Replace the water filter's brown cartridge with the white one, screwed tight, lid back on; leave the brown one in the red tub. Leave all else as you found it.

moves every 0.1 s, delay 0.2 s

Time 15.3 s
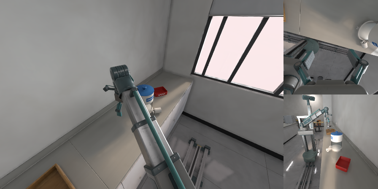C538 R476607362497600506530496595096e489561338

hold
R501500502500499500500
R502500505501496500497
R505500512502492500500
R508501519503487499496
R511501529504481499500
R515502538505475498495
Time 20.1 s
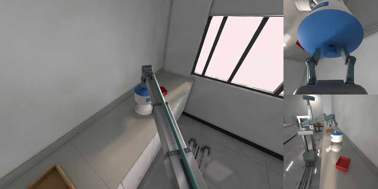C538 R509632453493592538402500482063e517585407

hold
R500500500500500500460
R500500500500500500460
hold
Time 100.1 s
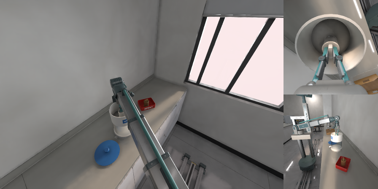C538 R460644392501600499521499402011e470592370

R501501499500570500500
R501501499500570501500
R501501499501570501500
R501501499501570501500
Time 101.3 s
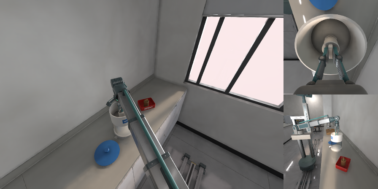C538 R460644392500600499424500565011e471592370

R500501499501570500500
R499501499501571500500
R499501499501569500500
R499501500500561500500
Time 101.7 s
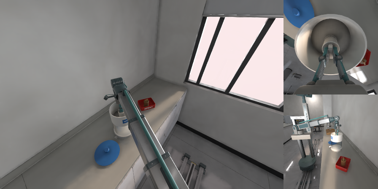C538 R460644392499600500497500600011e471592370

R500501500500550500500
R500501500500536500500
R500501500500524500540
R500500500500513500500
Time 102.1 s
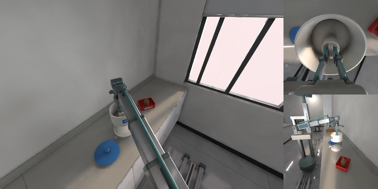C538 R460644392500600500565500576011e471593370

hold
hold
hold
hold
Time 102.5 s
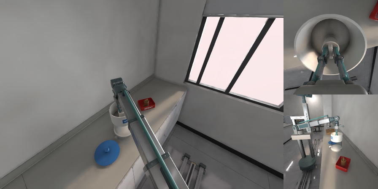C538 R460644392500600500580500560022e471593370

hold
hold
R500500500500498500500
R500500500500489500500
R500500500500476500500
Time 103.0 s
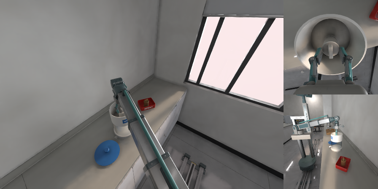C538 R460644392500600500580500560051e471593370

R500500500500458500500
R500500500500443500500
R500500500500434500500
R500500500500431500500
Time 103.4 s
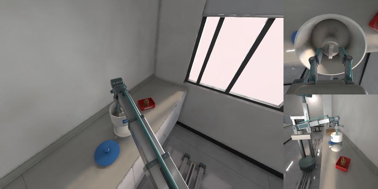C538 R460644392500600500563500577051e471593370

R500500500500431500500
R500500500500430500500
R500500500500430500500
R500500500500430499500
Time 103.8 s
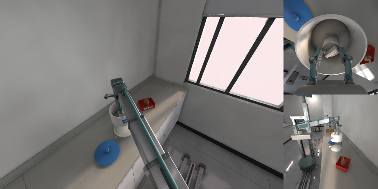C538 R460644392499600500489500599051e471593370

R500500500500430499500
R500500500500430499500
R500500500500430500500
R500500500499430500500
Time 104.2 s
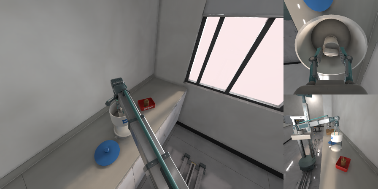C538 R460644392500600500419500559051e471593370

R500500500499430500500
R500501500500430499500
R500501500500430500500
R500500500500430500500
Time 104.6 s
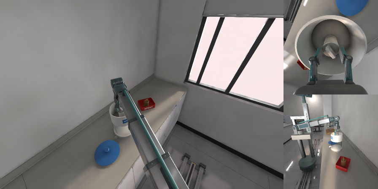C538 R460644392500600499402500480051e471593370

R500500500500430500500
R500500500500430499500
R500500500500430499500
R500500500500430499500
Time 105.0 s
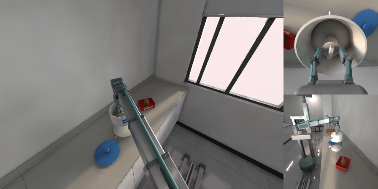C538 R460645392500600500449500414051e471593370

R500500500500430500500
R500500500500430500500
R500500500500430500500
R500500500500430500500
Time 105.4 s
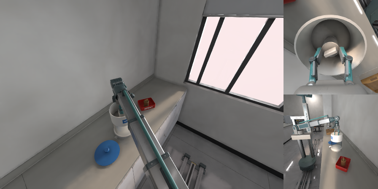C538 R460645392501600500530500404051e471593370

R500500500500431499500
R500500500500432499500
R500500500500440499500
R500500500500450500500
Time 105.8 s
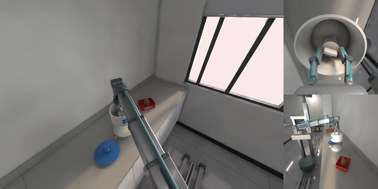C538 R460645392500600500591500457051e471593370

R500500500500464500500
R500500500500476500500
R500500500500487500500
hold
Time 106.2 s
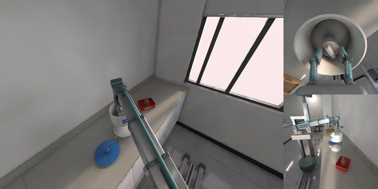C538 R460645392500600501598500519051e471593369

hold
R500500500500500500460
R500500500500500500460
R500500500500500500460
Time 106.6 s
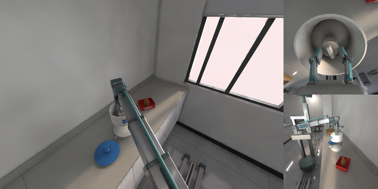C538 R460645392500600501595500530051e471593369

R500500500500500500460
R500500500500500500463
hold
hold
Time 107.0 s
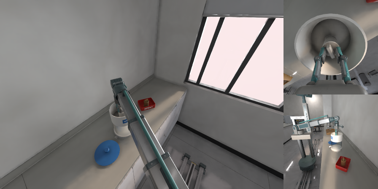C538 R460644392500600501595500530024e471593369

hold
hold
hold
R500500500500511500500
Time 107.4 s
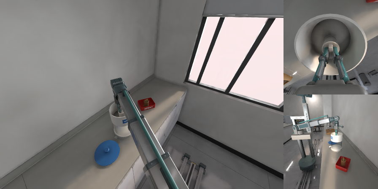C538 R460644392500600501595500530011e471593369

R500500500500524500500
R500500500500541500500
R500500500500553500500
R500500500500561500500
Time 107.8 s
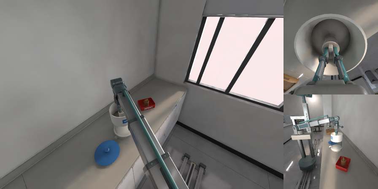C538 R460644392500600501599500514011e471593369

R500500500500564500500
R501500500500566500500
R501501500500566501500
R501501500500566501500
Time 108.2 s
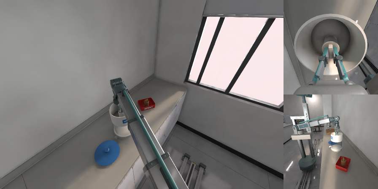C538 R460645392501600500584500446011e471593370

R501501500500566500500
R501501500500566500500
R501501499500566500500
R501501499500566500500
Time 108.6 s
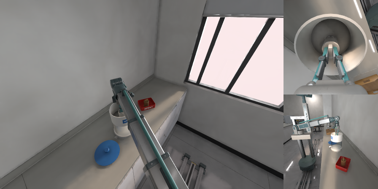C538 R460645392501600500521500402011e470593370

R501501499500565500500
R501501499500559500500
R501500499501551500500
R501500499501540500500
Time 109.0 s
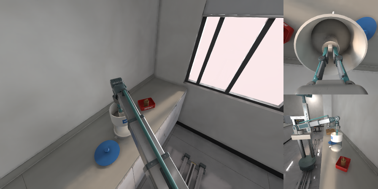C538 R459645392500600499447500415011e470593370

R501500499501532500500
R501500499500523501500
R501500499500517501500
hold
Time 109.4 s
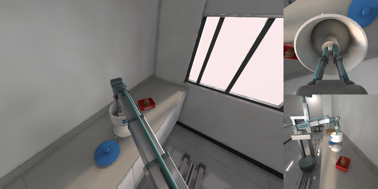C538 R460645392500600499414500448011e470593370

hold
hold
R500500500500500500500
hold
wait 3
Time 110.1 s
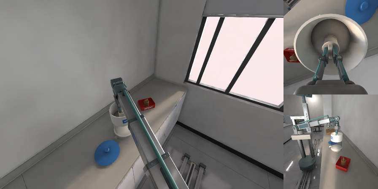C538 R460645392500600499410500456011e471593371

R500500500500500500523
hold
hold
hold
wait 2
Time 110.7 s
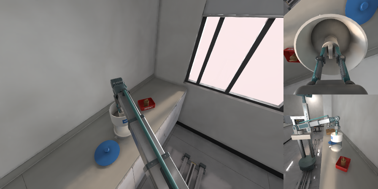C538 R460645392500600499410500456031e471593371

R500499500500500500474
R500494500501500500500
R500487500502500501496
R499474498504500502500
R497465494506499503520
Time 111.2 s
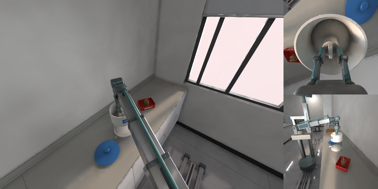C538 R460644392500600499410500456032e471592371

R491466479506498504500
R485473463506496504526
R480485449505494503500
R478493443505493503505
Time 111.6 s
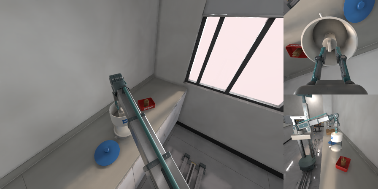C538 R459634390497600505410499455034e471584365

R477499441504493503500
R477501441504493503504
R476503442503492503500
R476507442503492503504
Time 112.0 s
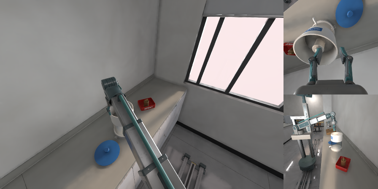C538 R451630372493599511414499449053e468581345

R478516445504492503500
R480526448504493503500
R483538457504493503500
R486548466503494503500
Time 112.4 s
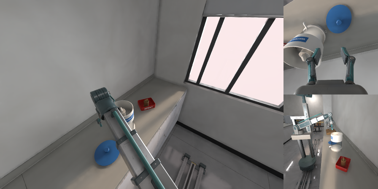C538 R443633352488598514419499441061e465584324

R491555478503495502500
R495560488503496502503
R498562495502496502500
R500562498502497502500
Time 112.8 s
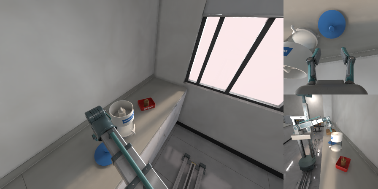C538 R438648339484597518424499435061e464598310

R500558499502497502500
R500551500502498501500
R500539500501498501500
R500526500
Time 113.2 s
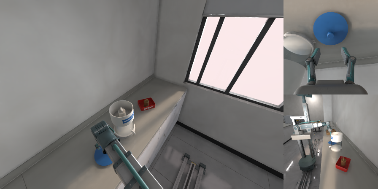C538 R437669337481596520426500432064e465617308

R500514500
hold
R500501500501500500500
hold
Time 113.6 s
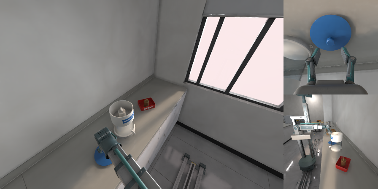C538 R437680337480596520427500431064e466626307

hold
hold
R499505501
R497512502
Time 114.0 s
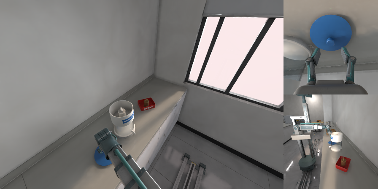C538 R437681337480596521427500431064e466626307

R495523505
R493531507
R492535508
R493534507
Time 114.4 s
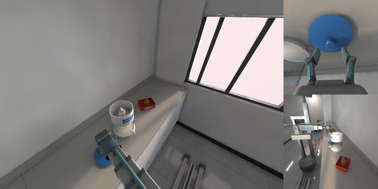C538 R436686338480596521427500431064e465629308

R494527505
R496520504
R498512502
hold
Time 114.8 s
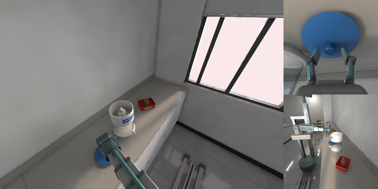C538 R434696341480596521427500431064e463639310

hold
R500500500500500500460
R500500500500500500460
R500500500500500500460
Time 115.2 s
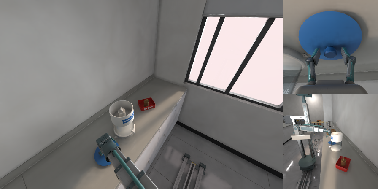C538 R434699341480596521427500431064e462641311

R500499500500500500460
R500499500500500500460
R500500500500500500465
hold
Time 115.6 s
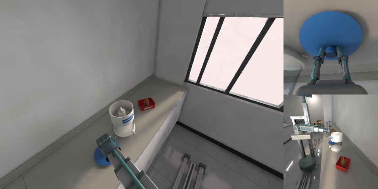C538 R434699341480596521427500431035e462641311

hold
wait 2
R500494500
R500486500
R500472500
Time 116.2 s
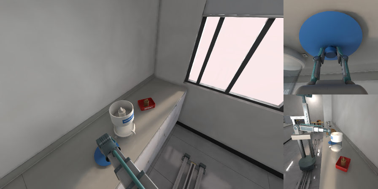C538 R434699341480596521427500431034e462641311

R500459500500501500500
R500447500500502500500
R500440500500503500500
R500436500
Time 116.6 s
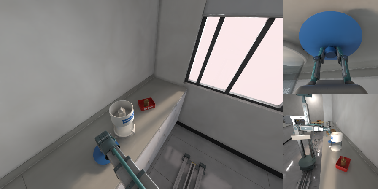C538 R434691341480596521427500431034e462635311

R500436500500502500500
R500435500500502500500
R500435500500502500500
R500435500500502500500
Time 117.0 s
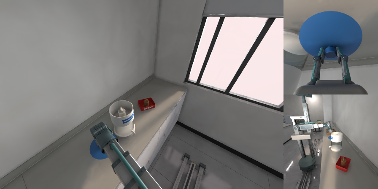C538 R434669341481596522425500433034e462617310

R500436501500503500500
R503437506500503500500
R507440514500504500500
R514449527500505500500
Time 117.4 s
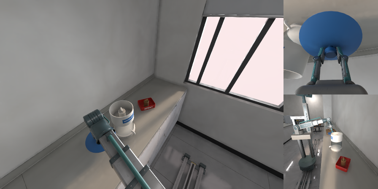C538 R434647341482596522424500435034e461598311

R520460539500506500500
R525475550500506500500
R528487555500506500500
R529495557500507500500
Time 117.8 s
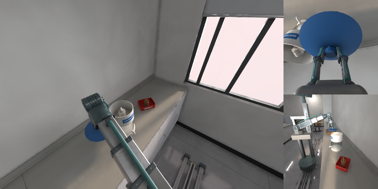C538 R438628349483596523420500440034e463582318

R530499558500507500500
R530500558501507500500
R529500558501507500500
R527501554501506500500
